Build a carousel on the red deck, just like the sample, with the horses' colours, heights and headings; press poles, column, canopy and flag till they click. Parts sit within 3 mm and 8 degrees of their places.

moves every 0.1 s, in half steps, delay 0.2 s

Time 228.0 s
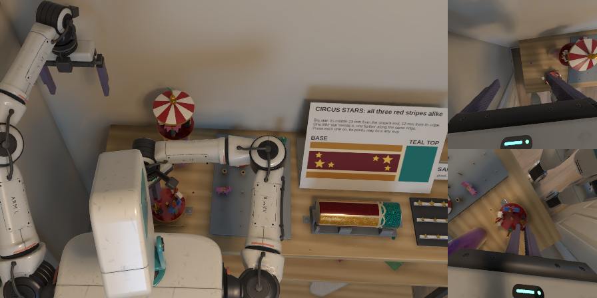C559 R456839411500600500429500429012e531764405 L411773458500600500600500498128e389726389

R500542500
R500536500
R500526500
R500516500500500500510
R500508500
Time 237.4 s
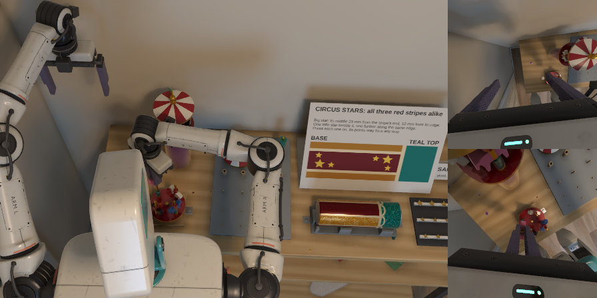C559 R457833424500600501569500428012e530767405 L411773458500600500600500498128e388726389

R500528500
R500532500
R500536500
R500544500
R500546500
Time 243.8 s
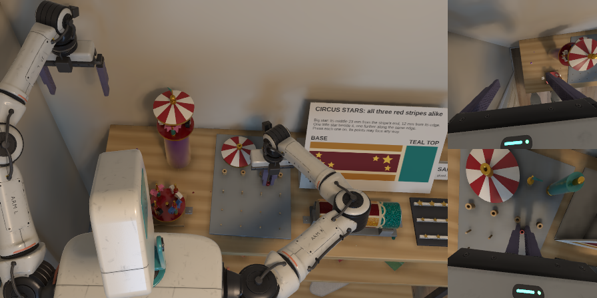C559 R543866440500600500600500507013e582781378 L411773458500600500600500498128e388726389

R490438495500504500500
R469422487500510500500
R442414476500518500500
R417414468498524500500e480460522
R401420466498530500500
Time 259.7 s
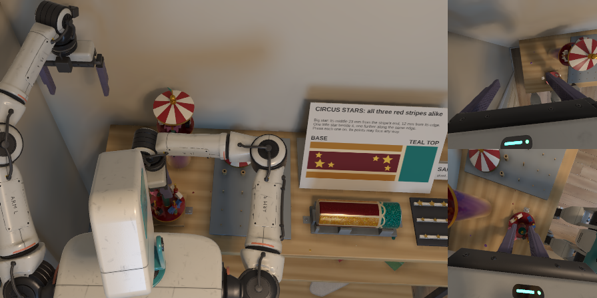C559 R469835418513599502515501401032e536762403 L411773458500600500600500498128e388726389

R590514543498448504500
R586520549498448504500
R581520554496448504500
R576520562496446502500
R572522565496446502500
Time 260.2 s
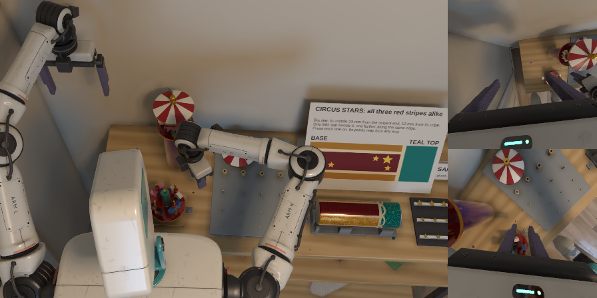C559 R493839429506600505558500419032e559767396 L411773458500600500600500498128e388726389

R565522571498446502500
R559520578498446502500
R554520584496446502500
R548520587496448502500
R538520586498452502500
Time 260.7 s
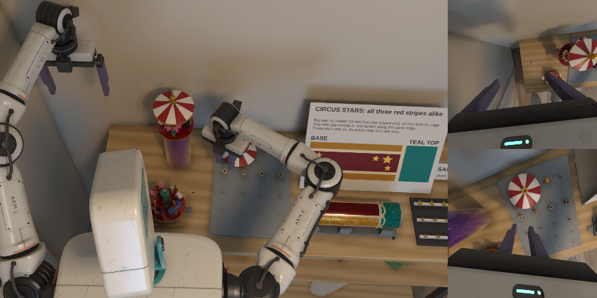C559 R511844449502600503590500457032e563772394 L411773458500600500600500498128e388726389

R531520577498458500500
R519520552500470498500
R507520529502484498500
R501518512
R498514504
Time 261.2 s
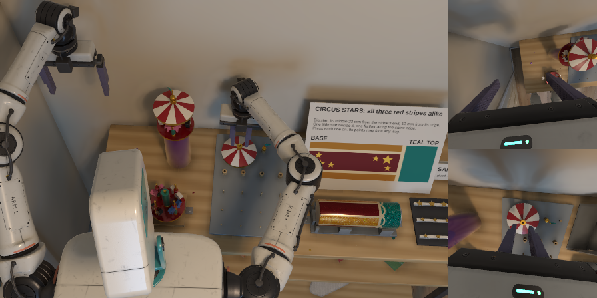C559 R520850467500600499600500492032e552776400 L411773458500600500600500498128e388726389

R498510502500500500500
R500506500
hold
hold
hold
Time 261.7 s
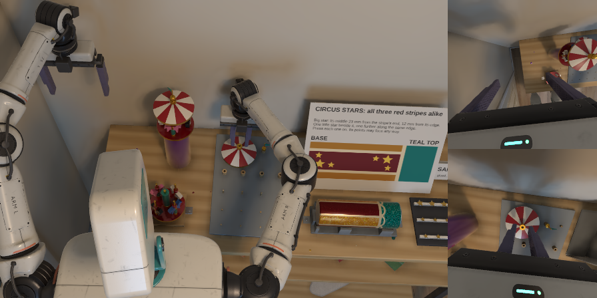C559 R520853468500600500600500494032e552778400 L411773458500600500600500498128e388726389

R500502500
R500506500
R500518500
R500528500
R500526500
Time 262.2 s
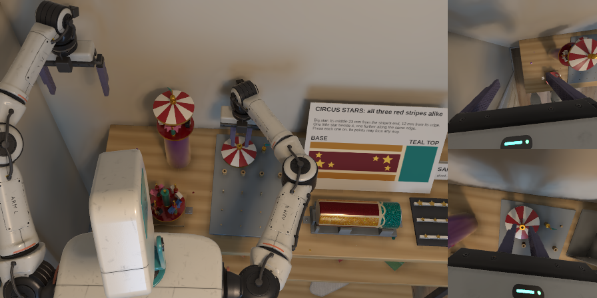C559 R520855468500600500600500493032e552778400 L411773458500600500600500498128e388726389

R500518500
R500510500
hold
hold
R500500500500500500468
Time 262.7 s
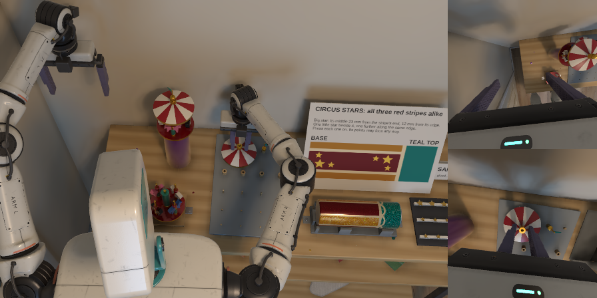C559 R521859468500600500600500494032e551781400 L411773458500600500600500498128e388726389

hold
hold
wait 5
R500496500
R500490500
R500476500
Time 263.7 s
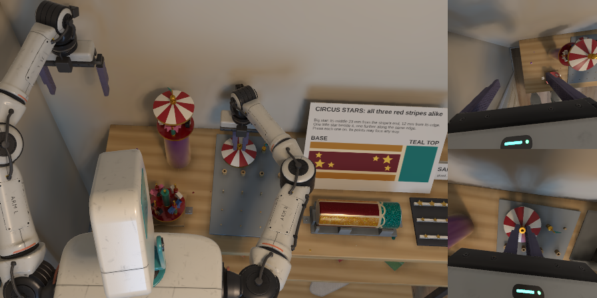C559 R521859468500600500600500494017e551781400 L411773458500600500600500498128e388726389

R499462494
R492452475
R482448454e540464484 Le500500498
R471448429
R460448412
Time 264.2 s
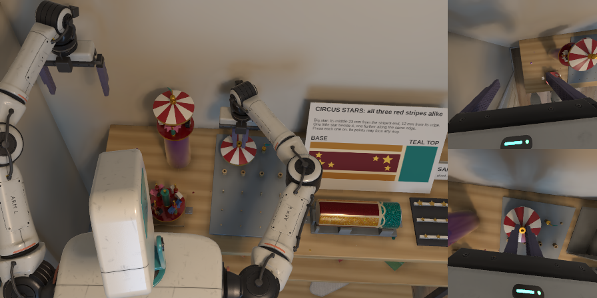C559 R519849463500600501600500494017e557774398 L411773458500600500600500498128e388726389

R451448407
R443446410
R436446415
R431448423
R422452430
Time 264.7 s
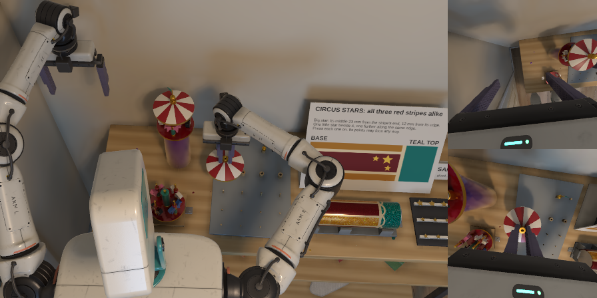C559 R505834439500600501600500493017e564767393 L411773458500600500600500498128e389726389

R416458435
R411470443e450472521
R407484449
R404494456
R405500467
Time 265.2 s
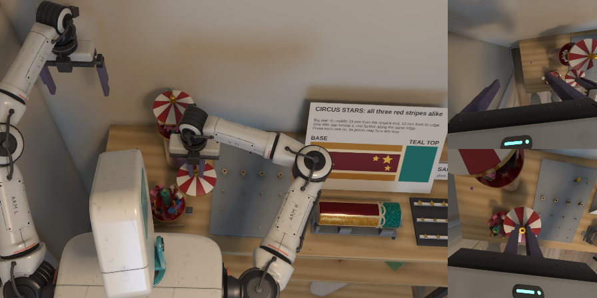C559 R482825423501600500600499493017e552760398 L411773458500600500600500498128e389726389

R424500476
R447500485
R473502493
hold
R500504502
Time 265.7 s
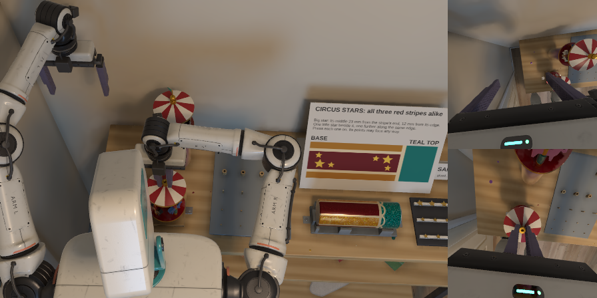C559 R464825417500600500600499493017e538759403 L411773458500600500600500498128e389726389

R500504502
hold
hold
hold
R502508500
R502518500502502500500
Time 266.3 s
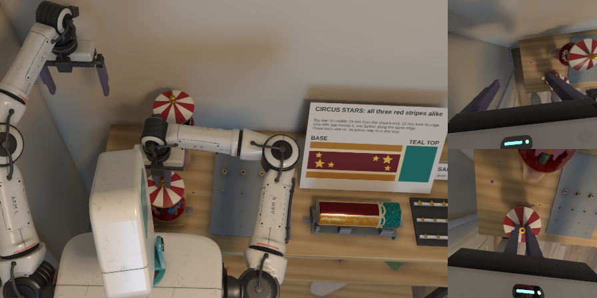C559 R464826417500600500600500493017e538759403 L411773458500600500600500498128e389726389

R500520500
R500518498500500500500
R500518498
R500518500
R500520500
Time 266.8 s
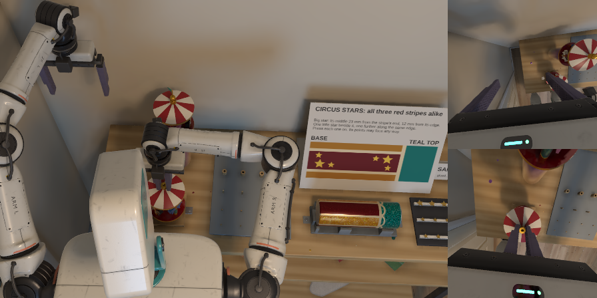C559 R464831417500600500600500493017e538762403 L411773458500600500600500498128e389726389

R500520500
R500528500
R500534500
R502532500
R502528500
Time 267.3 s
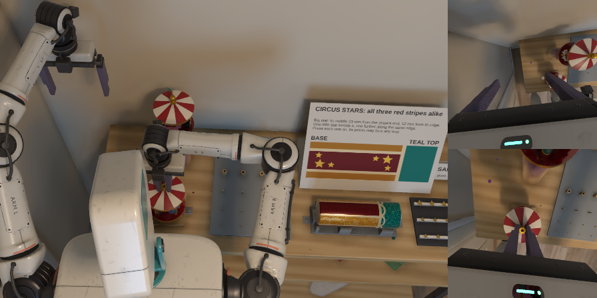C559 R464832417500600501600500493017e538763403 L411773458500600500600500498128e388725389

R502510500
R502490498
R500486498
hold
hold
hold
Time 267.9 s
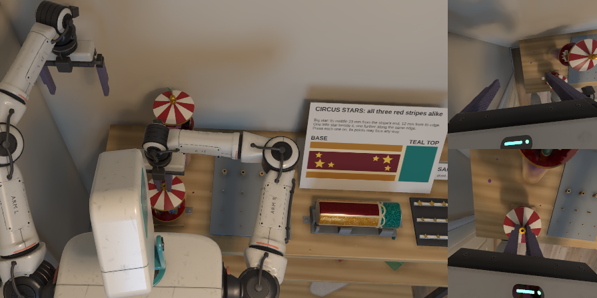C559 R464831417500600500600500493017e538762403 L411773458500600500600500498128e389726389

hold
R500504500
R500510500500500500510
R500508500500500500509
hold
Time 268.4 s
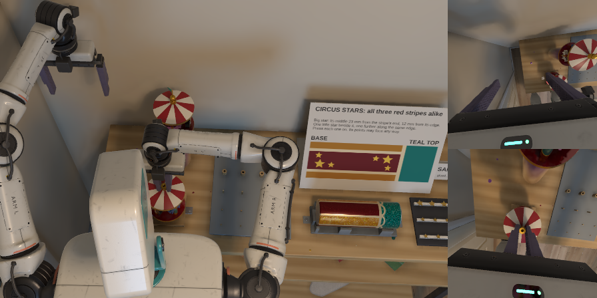C559 R464832417500600500600500493017e538763403 L411773458500600500600500498128e389726389

hold
hold
hold
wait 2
R500492500
R500482500
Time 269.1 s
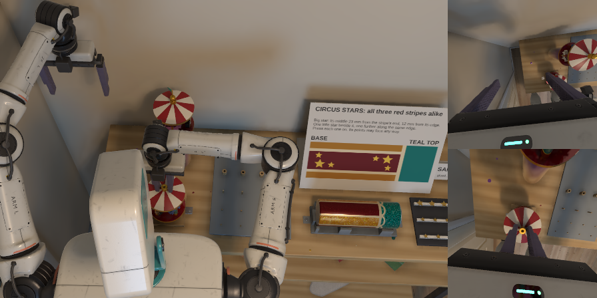C559 R464832417500600500600500493026e538763403 L411773458500600500600500498128e389726389

R500474500
R502472500
R504482502500502500500
R510494505500506500503
R533500513500516500500e527494493
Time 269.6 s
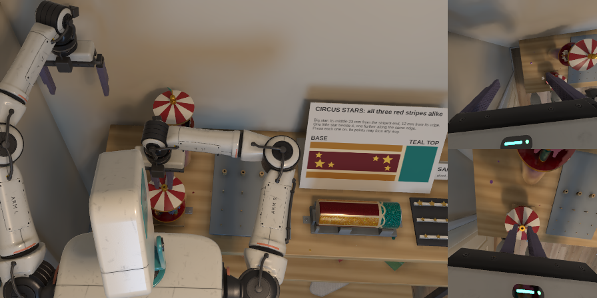C559 R464827417500600501600500492026e538760403 L411773458500600500600500498128e389726389

R558502524500528500500e548494487
R581508536500540500500
R594516545500548500500
R597522552500550500500
R597528554500550500500
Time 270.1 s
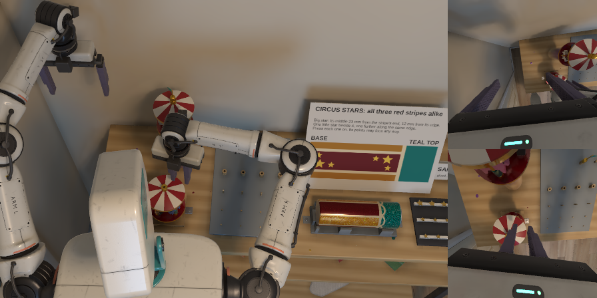C559 R481828425500600501593500464029e552761398 L411773458500600500600500498128e388725389

R595530558500552500500
R595530560500552500500
R592528561500550498500
R590530563500550498500e521512488
R588530567500552500500e513512493
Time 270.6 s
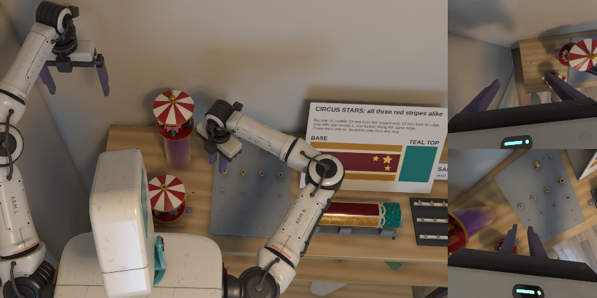C559 R508836440500600500565500424029e565766392 L411773458500600500600500498128e388725389

R587528571502552500500e509512495
R585528573502550498500
R581528572500550498500
R572530569502546500500
R560530562502540498500
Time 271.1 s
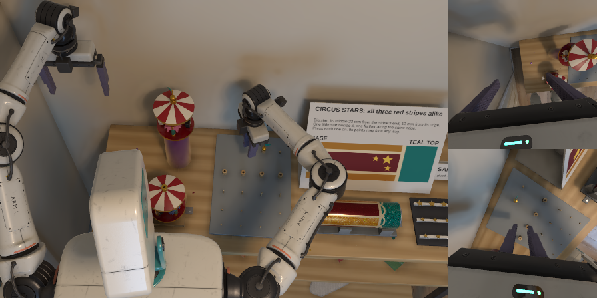C559 R531844459500600499522499402029e565770393 L411773458500600500600500498128e389725389

R540526542502526498500
R518522524502512498500
R505514511502504500500
R500508504
hold
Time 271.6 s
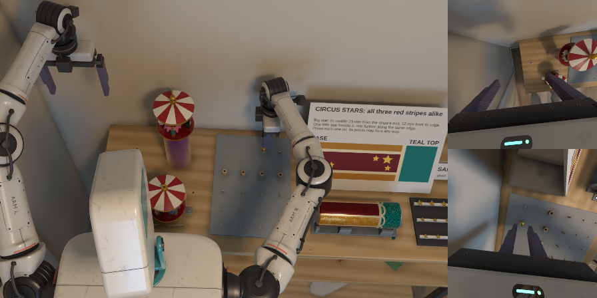C559 R541851469500600500500500400029e559775396 L411773458500600500600500498128e389725389

hold
hold
hold
R500502500500502498500
R500506500
R498522500500504500500
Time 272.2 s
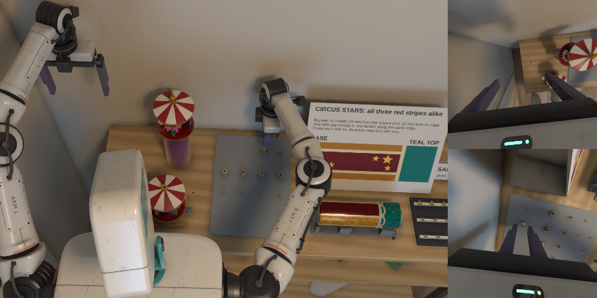C559 R541851469500600500500500400029e559775396 L411773458500600500600500498128e389726389

R498538500500508500500
R498550500500506500500
R500550502500504500500
R502536500
R500518500
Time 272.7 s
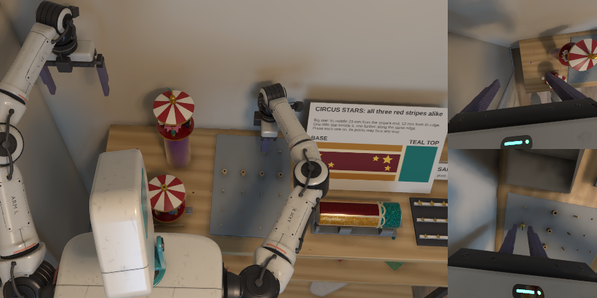C559 R541860469500600500496500400029e558780397 L411773458500600500600500498128e389726389

hold
R500502500
R500500500502500500471
hold
R500498502500500500500
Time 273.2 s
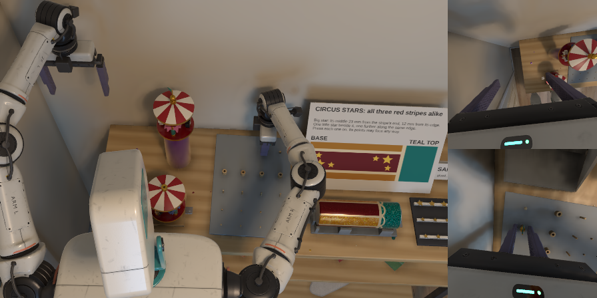C559 R541864469501600500495500400029e558781397 L411773458500600500600500498128e389726389

R500500502
hold
hold
hold
hold
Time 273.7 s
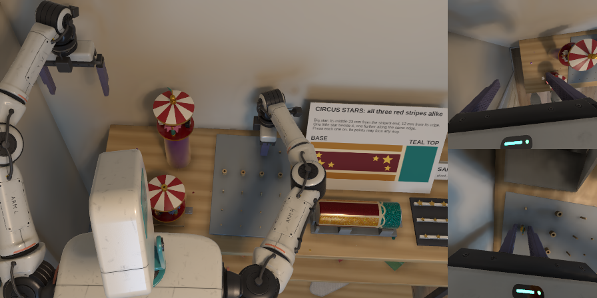C559 R541864469501600500495500400029e558781397 L411773458500600500600500498128e389726389

R500500500
hold
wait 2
R500494500
R500482500
R500460498
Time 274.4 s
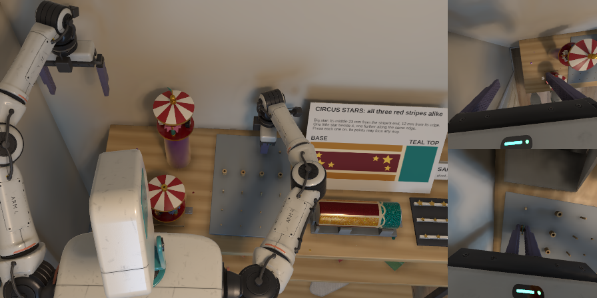C559 R541863469501600500495500400012e558781397 L411773458500600500600500498128e389726389

R496438496
R484420482
R467412467
R449410449
R432410433498498502500
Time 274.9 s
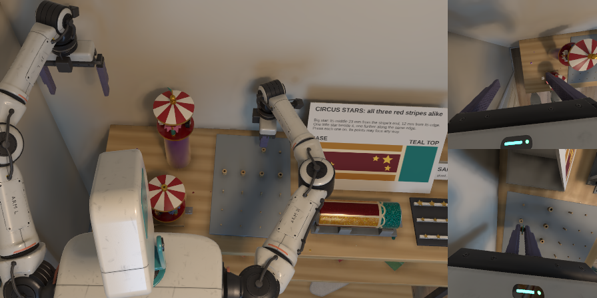C559 R537846465501600501495501400012e563772394 L411773458500600500600500498128e389726389

R423414426e514450485
R417424428
R414446429
R414470431498498500500
R412488435
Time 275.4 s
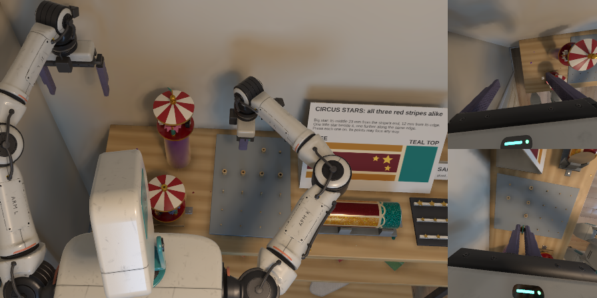C559 R516825447500600501496501400012e567760390 L411773458500600500600500498128e389726389

R410498437
R407500441
R407500443498498502500
R407502445e448484523
R405502448
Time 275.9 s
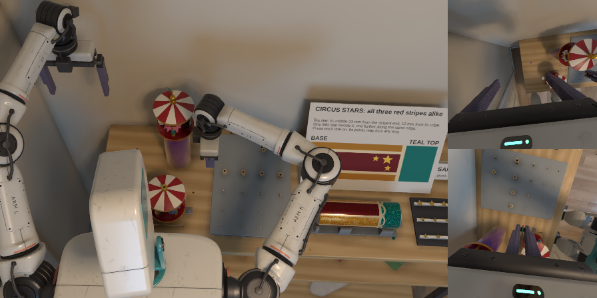C559 R492823430501600501497501400012e558757395 L411773458500600500600500498128e389726389

R406500453
R408502455500498502500
R425502465
R448500477
R473500489
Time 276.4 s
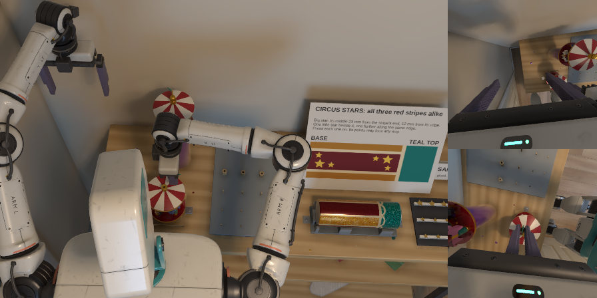C559 R468824418501600500498500400012e541754401 L411773458500600500600500498128e389725389

R490500497
hold
R500500500
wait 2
R500500502500500504500
R500500502499500508500
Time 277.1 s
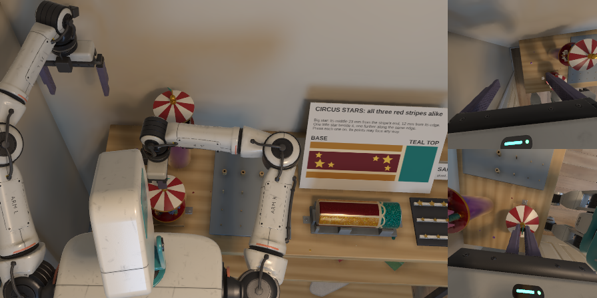C559 R464823417500600500498500400012e538754401 L411773458500600500600500498128e388725389

hold
R500502500502500504500
hold
hold
hold
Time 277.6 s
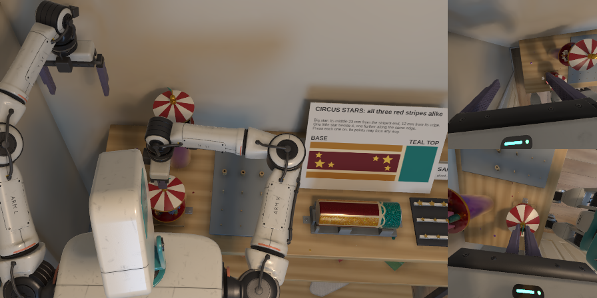C559 R464824417495600501498501400012e541755401 L411773458500600500600500498128e388725389

R500506498
R500512498498500500500
R500516500
R500516500
R500516500
R500516500
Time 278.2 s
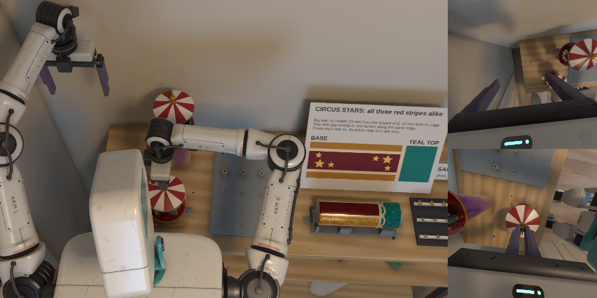C559 R464826417495600500498500400012e541757401 L411773458500600500600500498128e388725389

R500514500
R500518500
R500524500
R500528500
hold
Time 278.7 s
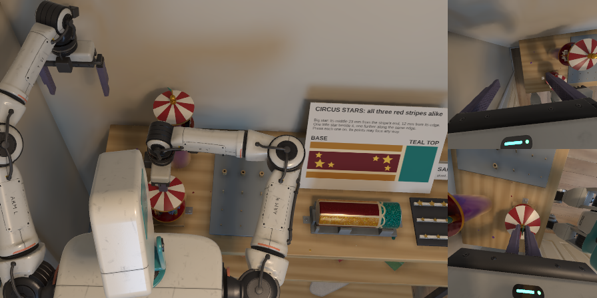C559 R464828417495600500498500400012e541758402 L411773458500600500600500498128e388725389

R500522500
R500506500
R500492500
R500488500
hold
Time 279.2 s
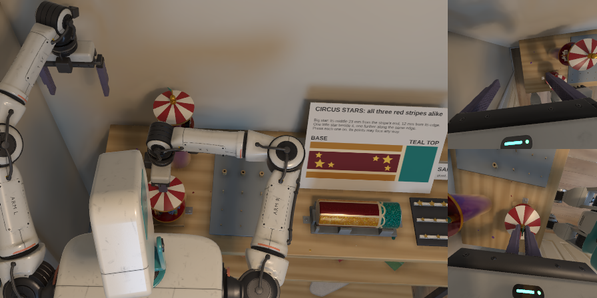C559 R464829417495600500498500400012e541758402 L411773458500600500600500498128e388726389

hold
hold
hold
hold
R500504500
R500508500500500500510
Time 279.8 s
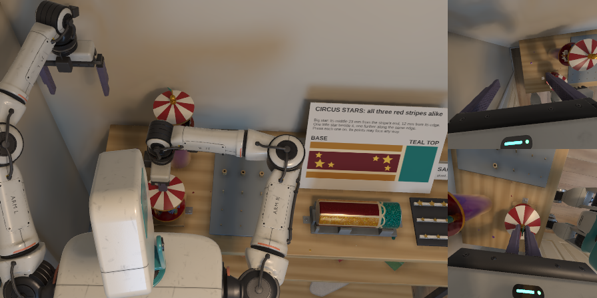C559 R464828417495600500498500400012e541757402 L411773458500600500600500498128e389725389

hold
hold
hold
hold
hold
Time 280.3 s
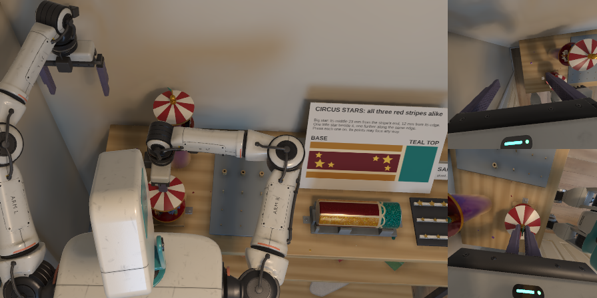C559 R464829417495600500498500400022e541758402 L411773458500600500600500498128e388725389

hold
hold
R500494500
R500484500
R500462500
R502442500500500500540
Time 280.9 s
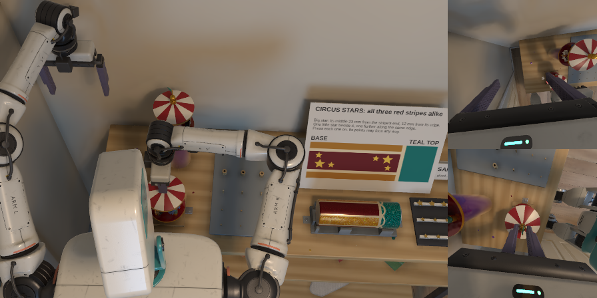C559 R464827417495600500498500400022e541757402 L411773458500600500600500498128e388725389

R504440496500500500540
R509452493500500498540e503472490
R528472481500500498540e521476486
R550488465500500496522
R573498451500500496500
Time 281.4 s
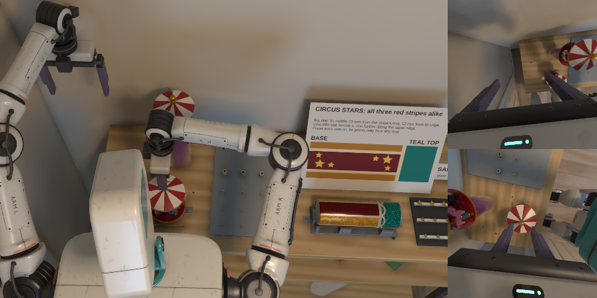C559 R467814415496600500498500400062e543750399 L411773458500600500600500498128e389725389

R584500442498500496500
R578500443498500496500
R565500454499500494500
R541500472
R517500488
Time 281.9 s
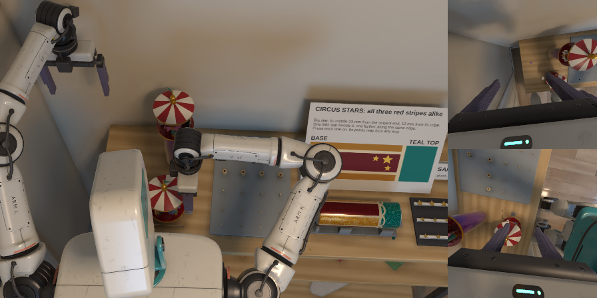C559 R486814401499600501498501400070e561750391 L411773458500600500600500498128e388725389

R504500496
hold
hold
hold
hold
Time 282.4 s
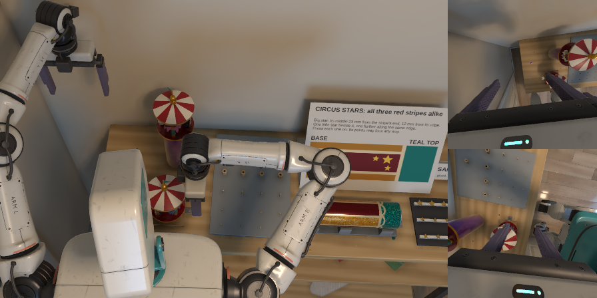C559 R488813399500600500498500400070e563750390 L411773458500600500600500498128e388725389

hold
hold
hold
hold
hold
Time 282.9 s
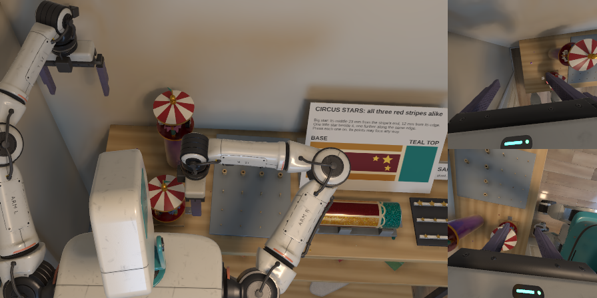C559 R488814399500600500498500400070e563750390 L411773458500600500600500498128e388725389

done
